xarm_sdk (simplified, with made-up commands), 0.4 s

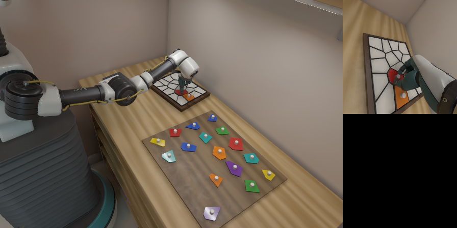R 725 -157 47, 0 0 -100, 61 79 0, 7, tips 15 31 125, 16 62 125, 7 44 70, -10 41 63, -22 40 56. Base. Camera 42 -864 772, 48 55 -68, 78 -63 4
arm.set_servo_cartesian([724.6, -156.9, 46.7, 180.0, -0.2, 142.4])
arm.set_gripper_position(64)
arm.move_thumb(15.2, 31.0, 125.0)
arm.move_index(15.7, 62.5, 125.3)
arm.move_middle(6.7, 44.1, 69.7)
arm.move_ring(-9.8, 40.6, 62.6)
arm.move_little(-21.9, 40.4, 56.1)
base.move(0.0, 0.0, 0.0)

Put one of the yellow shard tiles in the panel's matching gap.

arm.set_servo_cartesian([715.7, -166.4, 69.2, 180.0, -0.2, 141.9])
arm.set_gripper_position(105)
arm.move_thumb(15.2, 28.0, 125.0)
arm.move_index(14.7, 65.8, 125.6)
arm.move_middle(5.7, 44.1, 72.7)
arm.move_ring(-9.8, 40.0, 65.5)
arm.move_little(-21.9, 40.4, 58.1)
base.move(-0.1, -0.1, 0.0)
